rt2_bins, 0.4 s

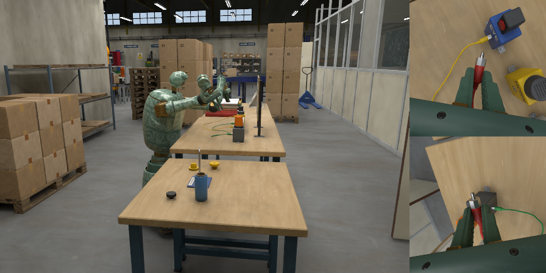R 570 -361 1111, 52 11 -85, -84 -14 -53, 13. L 497 437 1066, 22 35 -91, 84 -54 0, 13. Base. Camera 926 -2348 1406, -22 95 -23, 97 22 -1

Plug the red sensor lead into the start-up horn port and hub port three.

0 129 128 127 128 128 128 255 128 128 127 128 128 128 255 128 128 128
